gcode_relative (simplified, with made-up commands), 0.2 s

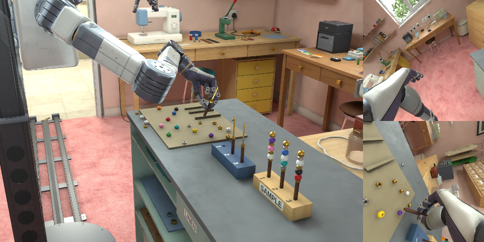R 538 -251 123, 0 -54 -84, 100 -1 0, 3, tips 16 37 124, 24 54 126, 6 56 125, -10 41 60, -21 40 55. L 500 375 385, 0 0 -100, -96 -29 0, 96, tips 15 12 123, 21 -106 124, 4 -106 125, -13 -107 122, -28 -104 102. Base. Camera -22 -1452 591, 33 87 -37, 93 -36 0

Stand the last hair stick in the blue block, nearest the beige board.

T1 G91 G1 X-3.7 Y-34.9 Z2.8 A-7.4 B0.3 C0.0 S0.0
